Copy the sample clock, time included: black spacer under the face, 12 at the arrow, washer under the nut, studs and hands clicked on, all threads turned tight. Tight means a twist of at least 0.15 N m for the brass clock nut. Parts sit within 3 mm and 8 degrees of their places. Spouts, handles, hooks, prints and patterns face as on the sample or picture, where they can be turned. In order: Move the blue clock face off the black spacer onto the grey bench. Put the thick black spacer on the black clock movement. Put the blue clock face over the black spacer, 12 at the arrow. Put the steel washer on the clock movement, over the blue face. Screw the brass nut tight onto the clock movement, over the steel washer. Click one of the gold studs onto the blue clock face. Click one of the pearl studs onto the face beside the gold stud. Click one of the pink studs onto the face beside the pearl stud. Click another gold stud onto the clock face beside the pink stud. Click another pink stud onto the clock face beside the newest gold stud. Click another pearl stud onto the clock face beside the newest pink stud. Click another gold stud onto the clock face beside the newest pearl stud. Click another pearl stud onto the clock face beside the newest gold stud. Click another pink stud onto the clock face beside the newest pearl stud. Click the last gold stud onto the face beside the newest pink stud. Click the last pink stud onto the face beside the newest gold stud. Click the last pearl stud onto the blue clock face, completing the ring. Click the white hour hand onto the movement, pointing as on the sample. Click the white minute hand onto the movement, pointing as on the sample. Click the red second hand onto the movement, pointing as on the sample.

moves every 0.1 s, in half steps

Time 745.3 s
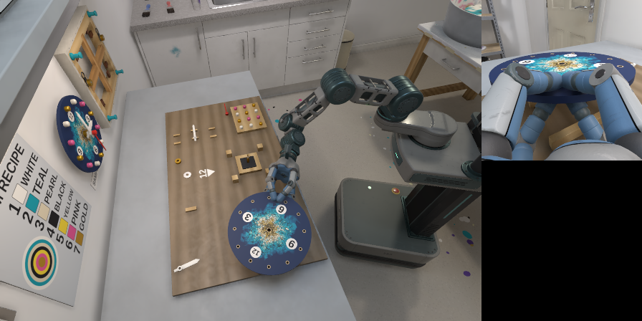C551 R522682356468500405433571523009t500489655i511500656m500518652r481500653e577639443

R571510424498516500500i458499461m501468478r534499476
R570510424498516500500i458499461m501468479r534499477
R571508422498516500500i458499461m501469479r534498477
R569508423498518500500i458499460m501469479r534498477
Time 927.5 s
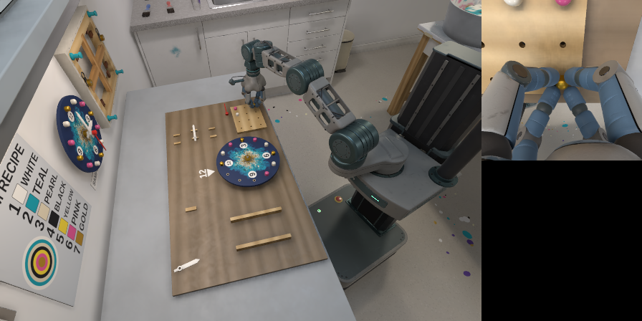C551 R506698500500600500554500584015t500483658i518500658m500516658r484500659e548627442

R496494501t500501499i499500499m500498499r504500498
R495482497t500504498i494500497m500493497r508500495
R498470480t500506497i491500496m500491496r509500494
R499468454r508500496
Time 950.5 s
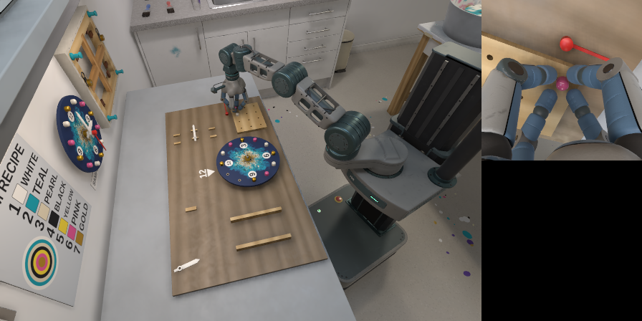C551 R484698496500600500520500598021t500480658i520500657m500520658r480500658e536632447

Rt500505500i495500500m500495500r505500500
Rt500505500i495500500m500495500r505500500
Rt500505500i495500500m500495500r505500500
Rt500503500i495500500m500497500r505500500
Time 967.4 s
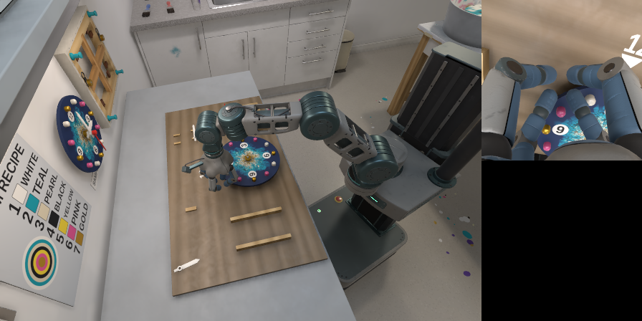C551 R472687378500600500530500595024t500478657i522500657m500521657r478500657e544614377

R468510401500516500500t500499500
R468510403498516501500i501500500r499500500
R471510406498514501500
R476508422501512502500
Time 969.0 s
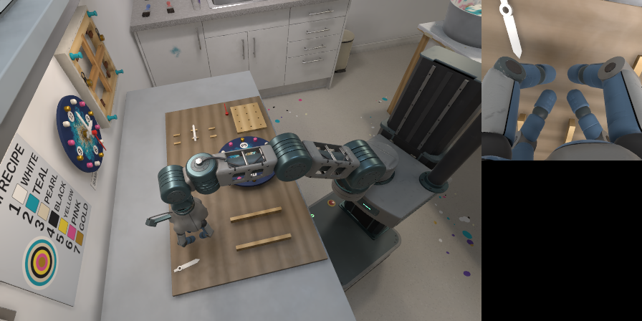C551 R453690333500600500541500591027t500477657i523500657m500523658r477500657e522628354

R500500500 B550501521
B542501519
R502498502 B529500513
B514500505
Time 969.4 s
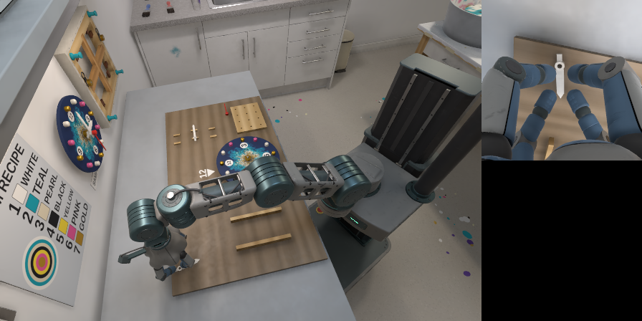C551 R442690313500600500536500593027t500477657i523500657m500523658r477500657e510628338

hold
hold
hold
hold
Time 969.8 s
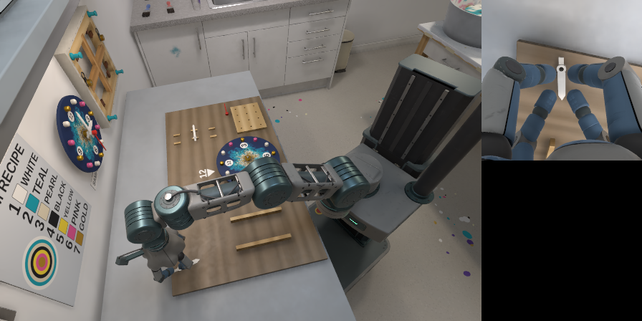C551 R442690313500600500536500593027t500477657i523500657m500523658r477500657e510628337

hold
hold
hold
R502518500
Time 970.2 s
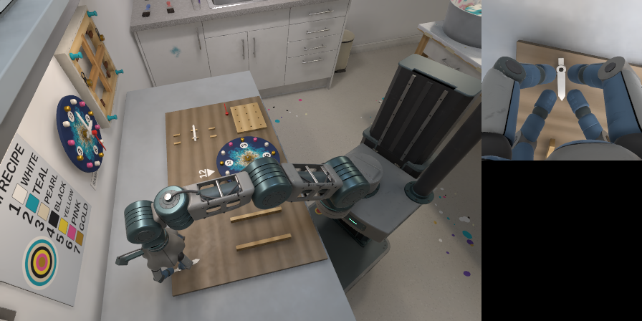C551 R442690313500600500536500593027t500477657i523500657m500523658r477500657e510628337

R504534501500498500500
R504540501
R502536502500498500500
R500532500
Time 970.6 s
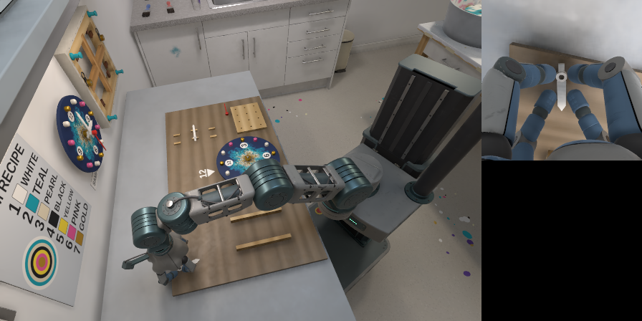C551 R443697313500600500535500594027t500477657i523500657m500523658r477500657e510628337

R500526500
R500516500
hold
R500500500
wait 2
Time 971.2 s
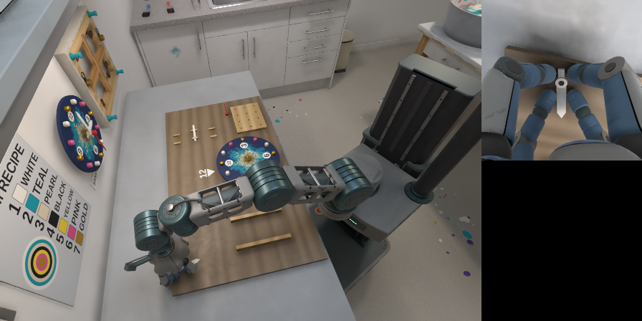C551 R443701313500600500535500594027t500477657i523500657m500523658r477500657e510629336

Rt500505500i495500500m500494500r505500500
hold
Rt500505500m500494500r505500500
Rt500505500i495500500m500494500r505500500
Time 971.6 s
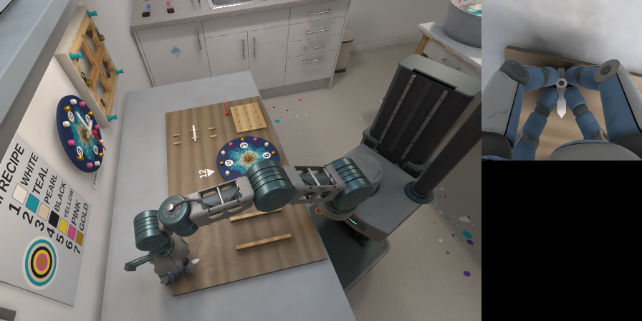C551 R443701313500600500535500594016t500482657i518500657m500517658r482500657e510629336

Rt500505500i495500500m500494500r505500500
Rt500505500i495500500m500494500r505500500
Rt500505500i495500500m500494499r505500500
R500500500t500500499i495500500m500498499r500500499
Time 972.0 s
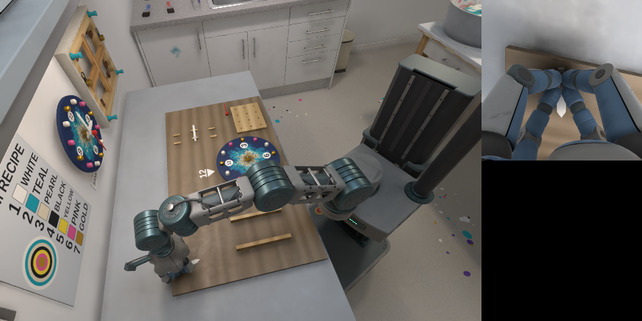C551 R443701313500600500535500594007t500487658i513500658m500513659r485500659e510629336

Rt500499499i495500500r500500499
Rt500502499i498500499m500495498r504500498
Rt500507497i492500495m500489494r511500495
hold
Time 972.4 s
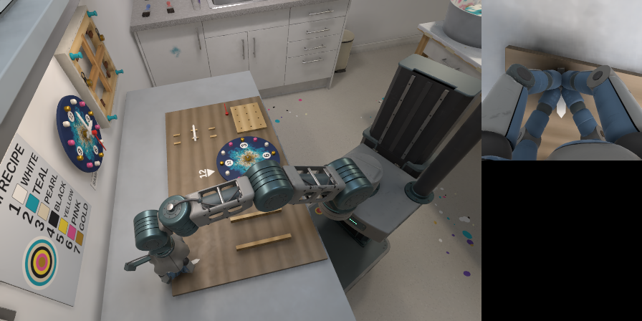C551 R443701313500600500535500594006t500488657i511500657m500513659r485500658e510629336

Rt500507497i492500495m500487494r513500495
Rt500507497i491500495m500486493r514500494
Rt500508497i490500495m500485493r515500493
Rt500509496i489500494m500484492r516500492
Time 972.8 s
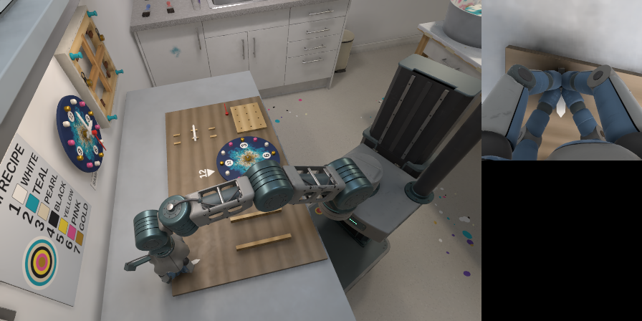C551 R443701313500600500535500594006t500489657i511500657m500513659r485500659e510629336

Ri487500493m500482490r517500491
Rt500510495i486500492m500481490r518500490
Rt500511494i485500491m500480489r519500489
Ri484500490m500479487r521500488
R500496502t500512493i483500490m500478487r522500488
R500488502t500513493i482500489m500477486r523500487
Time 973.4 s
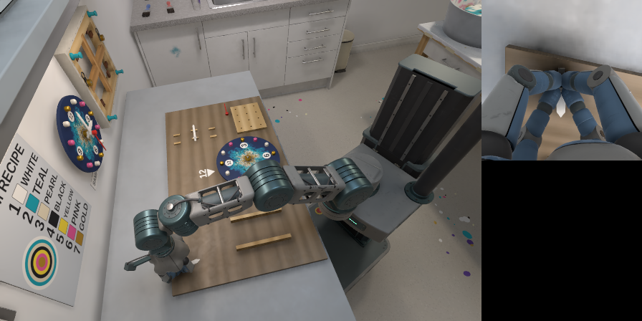C551 R443700313500600500535500594006t500489657i511500657m500513659r485500659e510629336

R509482515500494500500t500514492i481500488m500475485r524500486
R518482533500486500500i480500488
R530482558500478500500
R542480578500470500500
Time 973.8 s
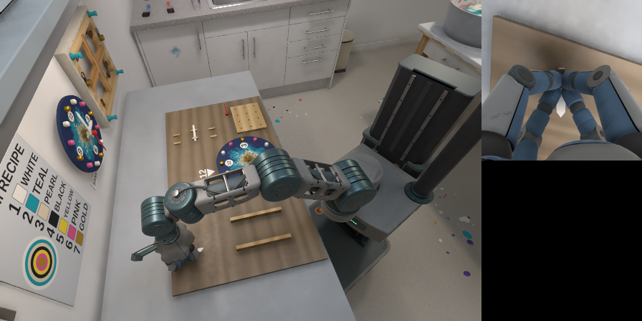C551 R447697322500600500523500597006t500489657i511500657m500513659r485500659e515622339

R550478591500466500500t500516490i478500485m500473482r527500483
R553476596502464500500t500518489i475500483m500470480r529500481
R551476597502464500500i474500482m500469479r531500480
R551476597502464498500t500519488i473500481m500468478r532500479
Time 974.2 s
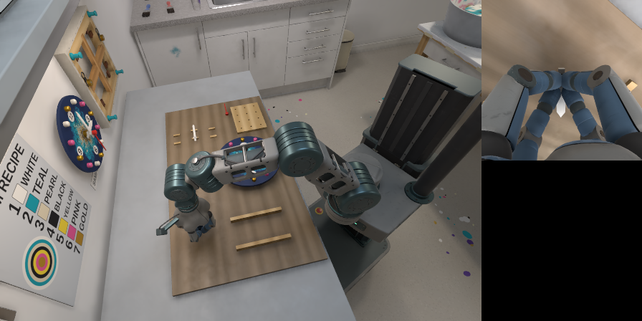C551 R458692342499600500497500600005t500489657i511500657m500513659r485500659e527609347

R551476597502464498500e548466532
R551476597502464498500e548470530
R553476596500462500500e548472530
R552476599500462500500e542472531
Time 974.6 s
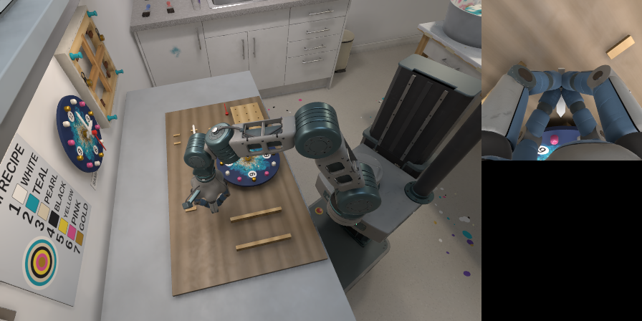C551 R469687362499600499470500595005t500489657i511500657m500513659r485500659e537602354

R551476597502464498500
R551476597502464498500
R551476597502464498500
R551476597502464498500
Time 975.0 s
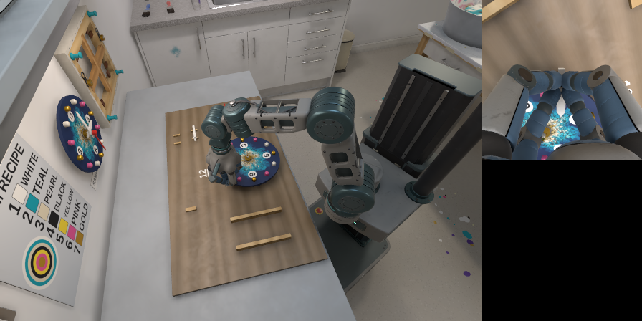C551 R480682382500600500446500584005t500489657i511500657m500513659r485500659e546597360

R550478597502462498500
R550478597500462500500
R551476595500464500500
R550476591502466498500
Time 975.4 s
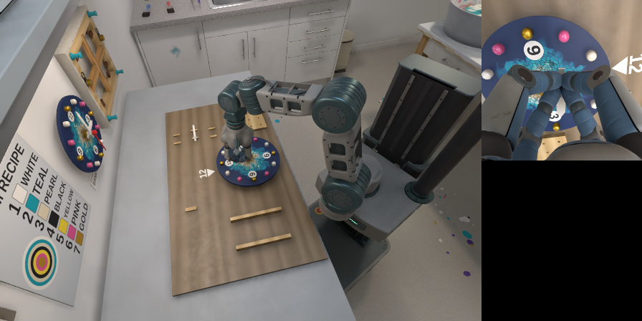C551 R491677402499600500426500567005t500489657i511500657m500513659r485500659e550595365

R542482578502470498500
R531486562502476500500
R521490537500484500500
R509496515
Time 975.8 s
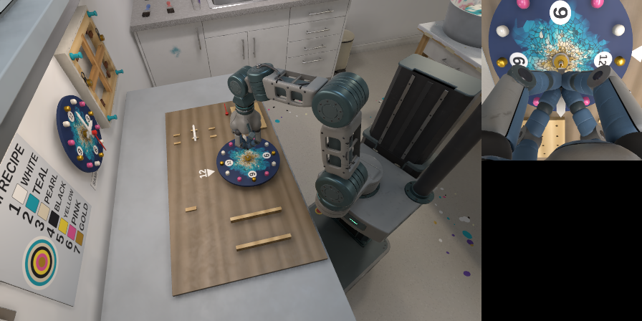C551 R497674413499600500417500556005t500489657i511500657m500513659r485500659e552594368

Rt500517489i476500483m500470480r529500481
Rt500514492i480500488m500475485r524500486
hold
R500502500
R500520500502498500500
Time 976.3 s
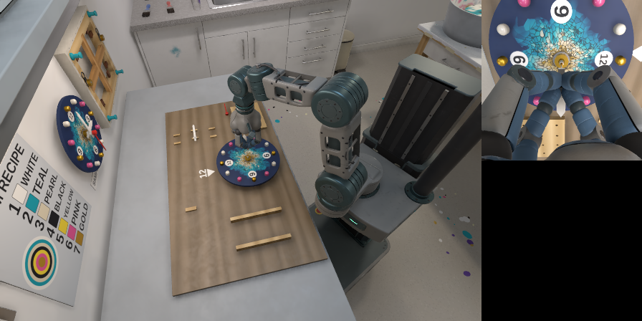C551 R497674414500600500417500555006t500489657i511500657m500513659r485500659e551594368

R500542500
R500556498500498498500
R500556500t500515492i479500487m500474484r526500485
R500544500t500517490i476500484m500471481r528500482
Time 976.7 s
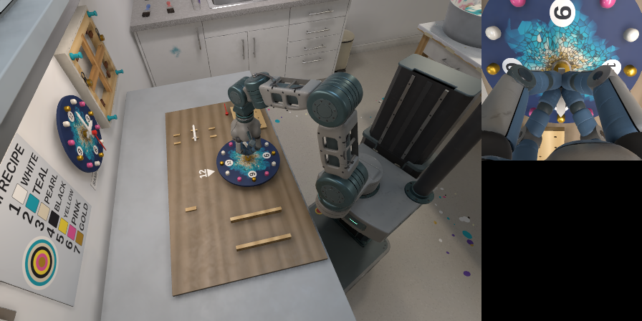C551 R497685414501600500416501554006t500489657i511500657m500513659r485500659e549595370

R500528500t500515491i479500486m500474483r526500484
R500514498t500514492i480500488m500475485r524500485
hold
hold
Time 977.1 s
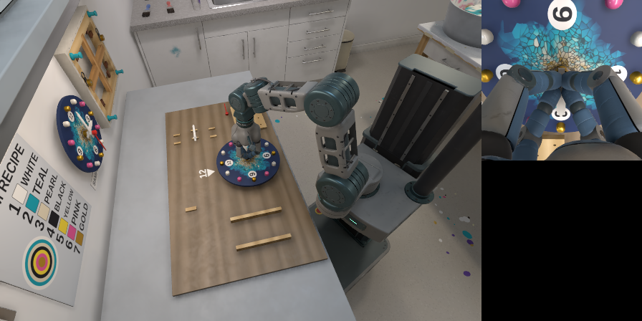C551 R497688413501600500416500554006t500489657i511500657m500513659r485500659e548595371

hold
R500510500
R500520500
R500526500
R500532500t500516490i478500485m500473482r527500483
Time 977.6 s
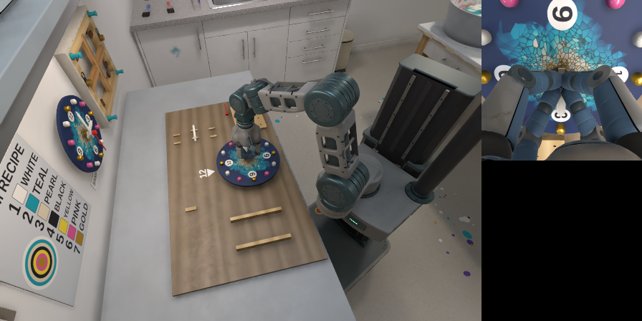C551 R497690413500600501416500554006t500489657i511500657m500513659r485500659e548596371

Rt500518489i475500483m500470480r530500481
Rt500520488i473500481m500467478r532500479
R500532500
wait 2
R500520500498500498500
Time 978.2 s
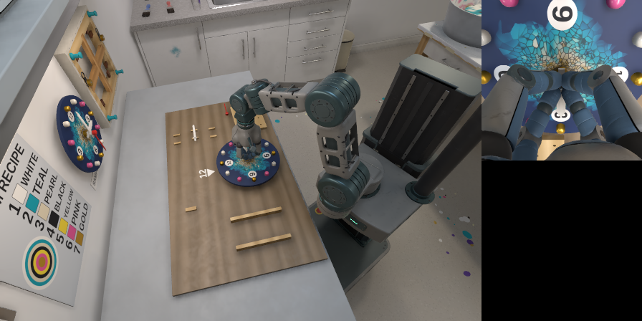C551 R497690413500600501416499554006t500489657i511500657m500513659r485500658e548596371

R498506500
R500500500
R500494500
hold
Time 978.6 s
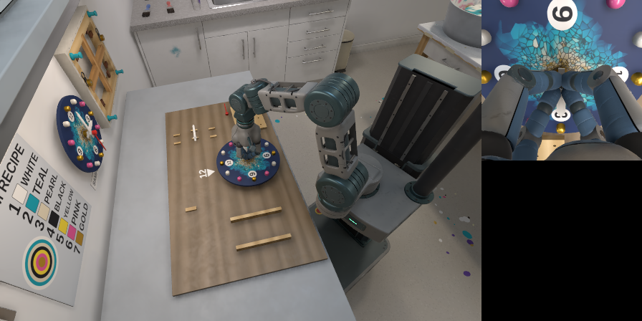C551 R497689413500600501416500554005t500489657i511500657m500513659r485500659e548596371

Rt500518489i475500483m500470480r530500481
Rt500520488i473500481m500467477r532500478
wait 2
R500500500t500517489i476500483m500471480r529500481
R500502500t500506495i489500492m500485489r515500490
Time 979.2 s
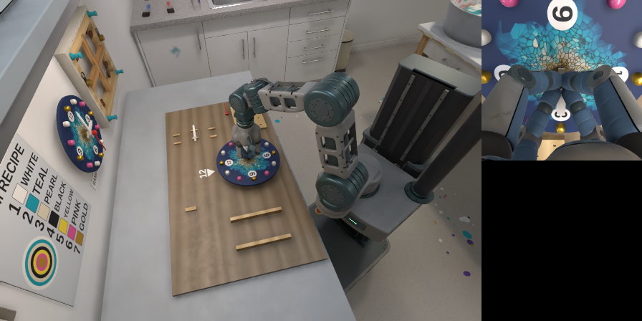C551 R497689413500600500416500554006t500489657i511500657m500513659r485500659e548595371

R500502500t500494499i505500499m500503497r499500497
R500498500t500489501i511500501m500509499r493500499
R500482500t500488502i513500502m500510500r492500500
R496468503t500493502i509500502
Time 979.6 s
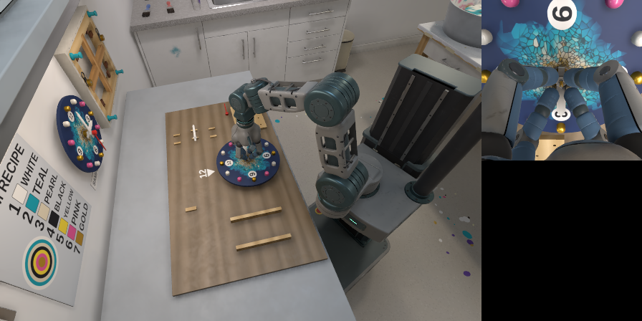C551 R497688413500600500416500554021t500479657i519500657m500519657r480500657e548595371

R478468514t500499500m500503500r497500500
R456474528
R433490544
R416502555i499500500
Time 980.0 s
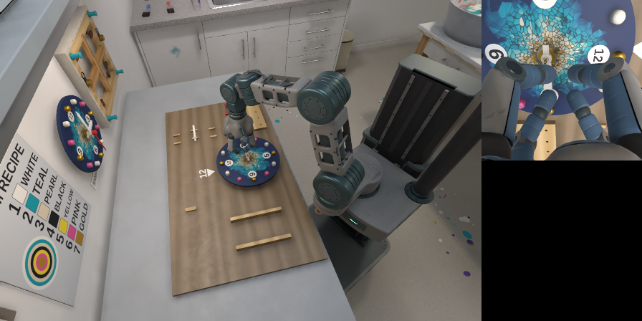C551 R489683419500600500416500554026t500478657i523500658m500522657r477500657e542597376

R407510561e422540564
R405512561e422546564
R405510561
R406510563
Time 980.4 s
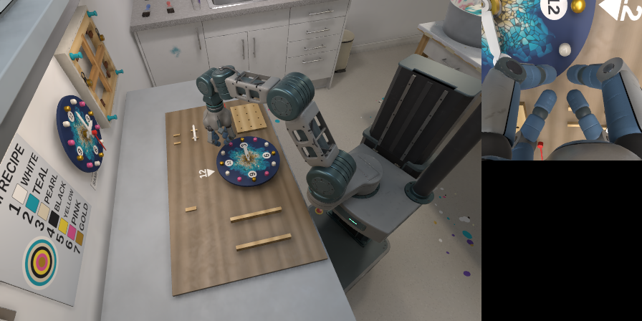C551 R469684431501600500416501554026t500478657i522500658m500522657r477500657e525606390

R406512563
R405510561
R409510559
R415510558500502502500
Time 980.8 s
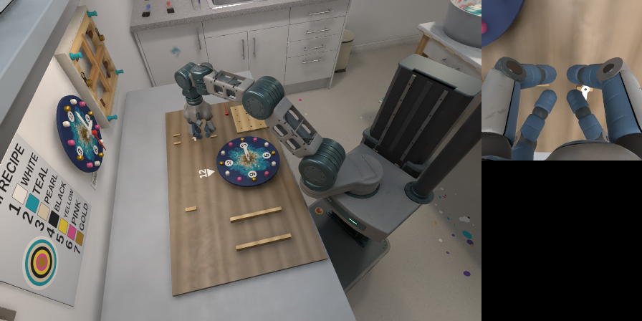C551 R449686444501600500416501554026t500478657i522500658m500522657r477500657e509618405

R431508547
R449506533
R474502517
R491500506
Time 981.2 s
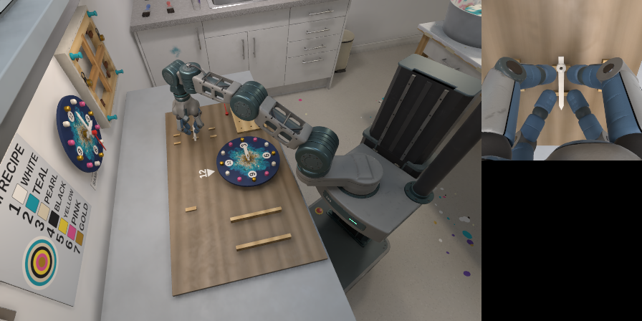C551 R439688451501600500416501555026t500478657i522500658m500522657r477500657e501629416

R498498500
hold
hold
R502516500
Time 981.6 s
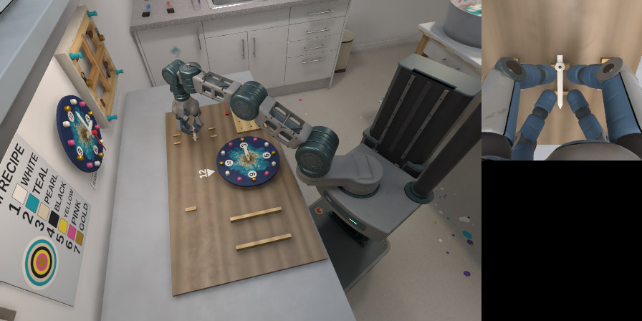C551 R438688451501600500416500554026t500478657i522500658m500522657r477500657e501629416

R504534499e506494497
R504542499
R502536500500500502500
R500530500
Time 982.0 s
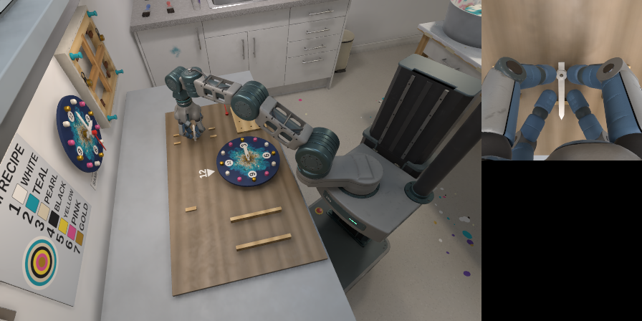C551 R439694452501600500416500555026t500478657i522500658m500522657r477500657e502629416

R502524500
R502516500
R500506500
hold
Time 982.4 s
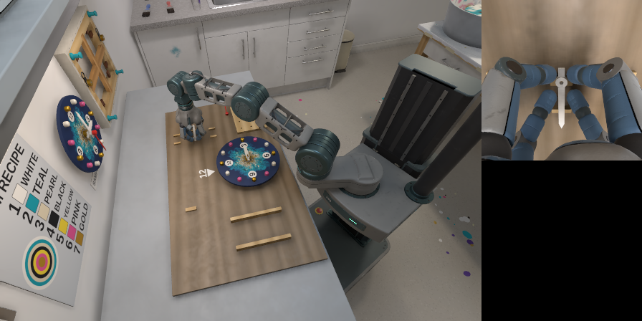C551 R439699451500600500416500554026t500478657i522500658m500522657r477500657e502629415

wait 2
Rt500504500i495500500m500496500r504500500
hold
Rt500504500i495500499m500496500
Rt500505500i494500499m500496500r504500500
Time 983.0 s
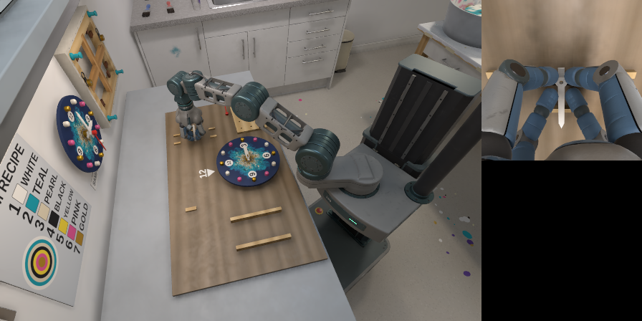C551 R439699451500600500416500555018t500482657i517500658m500519657r481500657e502629415

Ri495500500m500496500r504500500
Rt500505500m500496500r504500500
Rt500505500i496500500m500495500r504500500
Rt500505500i495500500m500495500r504500500
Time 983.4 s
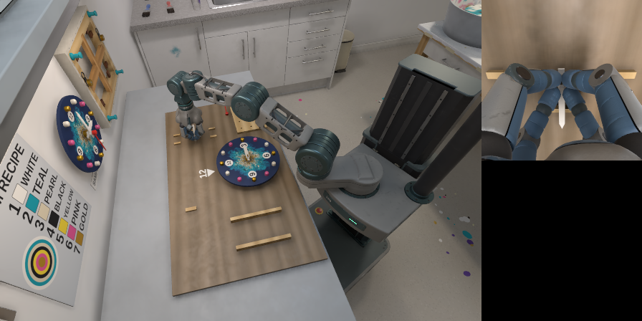C551 R439699451500600500416500555008t500487658i513500658m500514657r485500657e502629415

Rt500500499i499500500m500495500r504500500
Rt500499500m500495500r504500501
Ri501500499m500500499r505500500
Rt500501500i497500499m500497499r502500499
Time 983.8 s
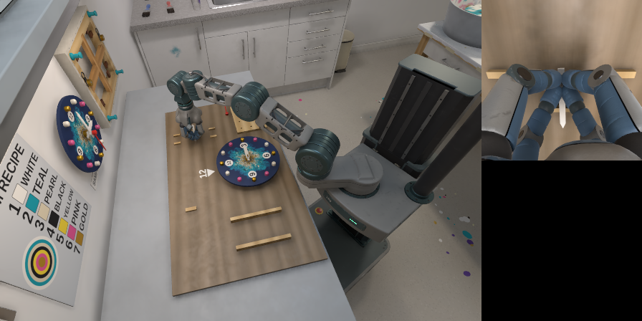C551 R439699451500600500416500555007t500487658i513500658m500512658r488500658e502629415

Rt500506497i490500495m500491495r508500495
hold
Rm500490495
Rt500506497i490500495m500489495r509500495
Ri489500495m500488494r510500495
Rt500507496i488500494m500487493r512500494
